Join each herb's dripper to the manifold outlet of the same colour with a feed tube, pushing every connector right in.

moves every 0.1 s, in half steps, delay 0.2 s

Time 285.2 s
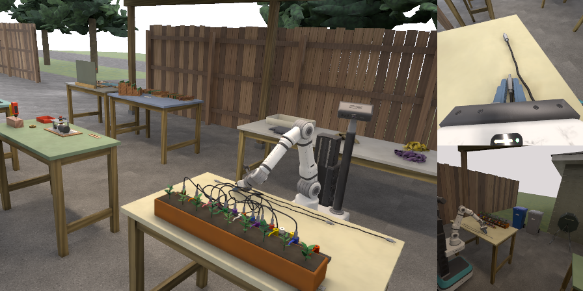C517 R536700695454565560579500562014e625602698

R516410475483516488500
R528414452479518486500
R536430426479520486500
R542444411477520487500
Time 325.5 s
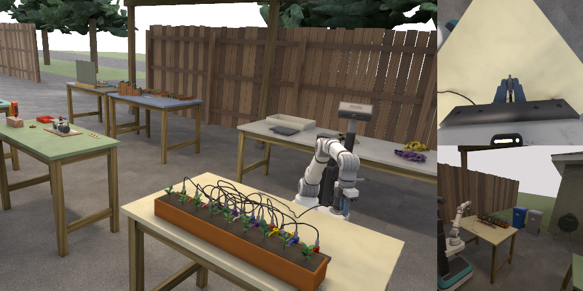C517 R640662566507600501521500402014e645615657

R396470523490472526500
R396474521490470526500
R402482518487470526500
R410492512485470527500
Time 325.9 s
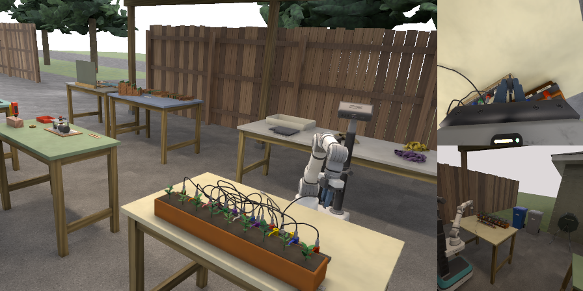C517 R619656570489599495540500408014e642611664

R421510506484470525500
R434528501485470522500
R453550492483472521500
R468568485480472520500
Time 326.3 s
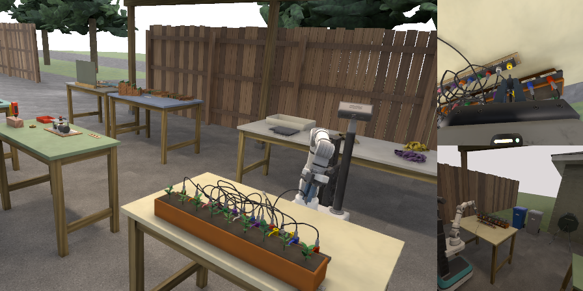C517 R601654573475595482558500419014e640606673

R480580478480472520500
R485582478482474516500
R490574480484478512500
R492562483486482511500
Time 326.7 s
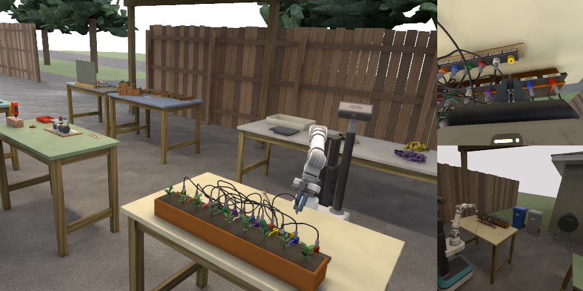C517 R593667570467587464573500432014e640604679

R494546487489486509500
R497534490491488505500
R498520494494494502500
hold
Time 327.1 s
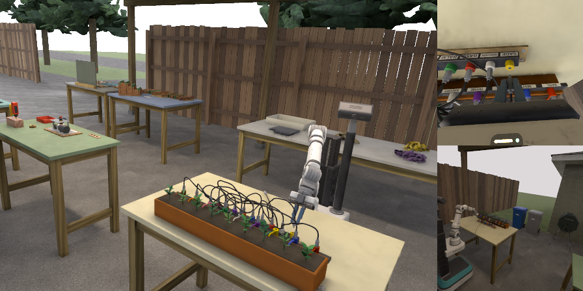C517 R591680567466581452582500442014e639604679

hold
hold
hold
hold
